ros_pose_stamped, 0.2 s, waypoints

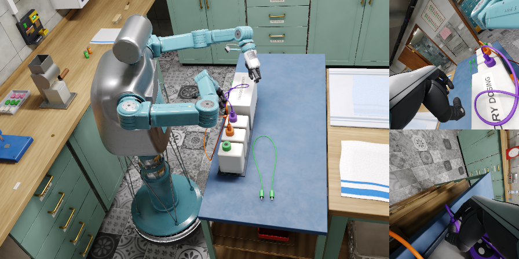R 432 73 921, 40 -39 -83, 19 92 -34, 4, tips 18 33 106, 18 59 108, 7 46 62. L 576 27 1096, 6 -23 -97, -28 93 -24, 14, tips 17 -26 106, 17 -68 107, 6 -44 74. Base. Camera 454 -1328 2158, -10 71 -69, 99 0 -15
right_pose: {position: {x: 0.4317, y: 0.0734, z: 0.9211}, orientation: {x: 0.056, y: 0.956, z: -0.190, w: 0.218}}
right_gripper: {position: 0.0043}
right_thumb: {thumb_x: 0.0181, thumb_y: 0.0332, thumb_z: 0.1065}
right_index: {index_x: 0.0181, index_y: 0.0591, index_z: 0.1081}
right_middle: {middle_x: 0.0067, middle_y: 0.0458, middle_z: 0.0622}
left_pose: {position: {x: 0.5758, y: 0.0269, z: 1.0961}, orientation: {x: -0.146, y: 0.982, z: -0.119, w: 0.012}}
left_gripper: {position: 0.0145}
left_thumb: {thumb_x: 0.0168, thumb_y: -0.0265, thumb_z: 0.1062}
left_index: {index_x: 0.0174, index_y: -0.0679, index_z: 0.1072}
left_middle: {middle_x: 0.0064, middle_y: -0.0441, middle_z: 0.0737}
base: {forward: 0.0000, left: 0.0000, turn_left: 0.000}

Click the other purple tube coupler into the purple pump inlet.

right_pose: {position: {x: 0.4332, y: 0.0736, z: 0.9209}, orientation: {x: 0.057, y: 0.959, z: -0.187, w: 0.205}}
right_gripper: {position: 0.0000}
right_thumb: {thumb_x: 0.0190, thumb_y: 0.0456, thumb_z: 0.1006}
right_index: {index_x: 0.0207, index_y: 0.0468, index_z: 0.1014}
right_middle: {middle_x: 0.0067, middle_y: 0.0455, middle_z: 0.0614}
left_pose: {position: {x: 0.6097, y: 0.0112, z: 1.0582}, orientation: {x: -0.137, y: 0.980, z: -0.141, w: 0.016}}
left_gripper: {position: 0.0148}
left_thumb: {thumb_x: 0.0173, thumb_y: -0.0263, thumb_z: 0.1060}
left_index: {index_x: 0.0174, index_y: -0.0678, index_z: 0.1072}
left_middle: {middle_x: 0.0065, middle_y: -0.0441, middle_z: 0.0738}
base: {forward: 0.0000, left: -0.0001, turn_left: 0.000}
